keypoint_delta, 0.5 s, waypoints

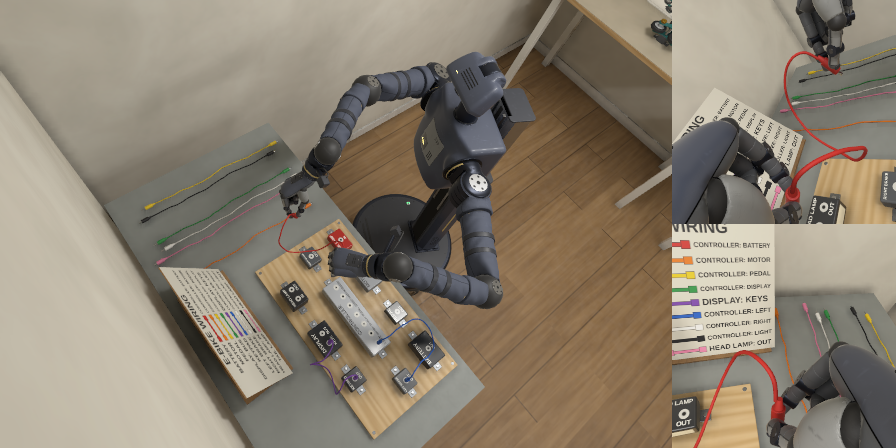R 27 1165 596, 16 91 -38, -99 13 -9, 0, tips 16 42 122, 15 63 128, 7 45 63, -10 43 56, -21 38 54. L 147 1166 444, -18 98 12, 94 20 -26, 0, tips 14 -37 122, 18 -58 124, 6 -45 63, -10 -42 56, -21 -38 54. Base. Camera 1448, 11 89 44, 99 -12 0

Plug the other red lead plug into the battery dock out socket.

R502499497505501502496502501t503521490i503478493r500499501l500500500 L504500497499500501499500501t505479491i502522490m500501501r500500499l501500500 B510501650
